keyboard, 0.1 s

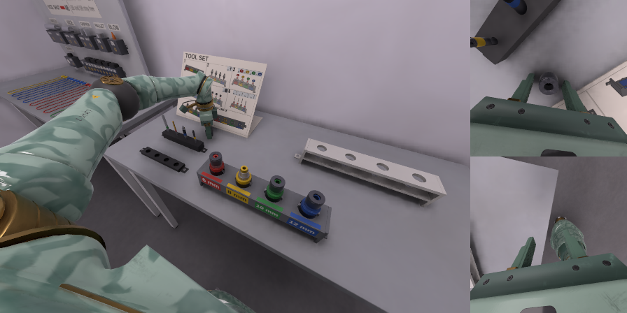R 459 258 -78, 0 100 0, -9 0 -100, 55. L -118 434 578, 1 100 1, -14 0 99, 55. Base. Head 28 46. Camera 1311, 0 72 70, 100 0 0

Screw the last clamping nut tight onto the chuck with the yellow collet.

L> x36
